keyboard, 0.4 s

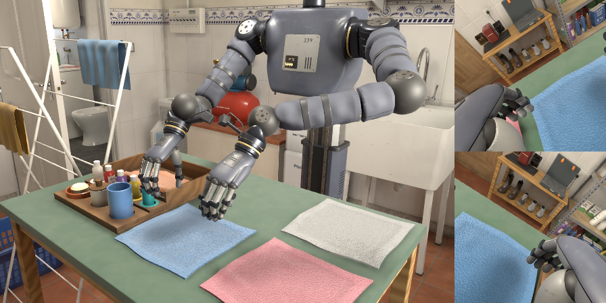R -155 398 909, 8 99 -12, -65 -4 -76, 61, tips 15 9 124, 21 84 125, 4 85 125, -12 85 122, -27 87 109. L -23 398 798, -13 99 6, 65 4 76, 61, tips 15 -9 125, 21 -85 125, 4 -85 126, -12 -85 122, -28 -87 109. Base. Camera 507, 0 32 95, 100 1 0

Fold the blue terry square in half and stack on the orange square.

R> a11 f47 s14 x1 L> a11 f46 s15 x1
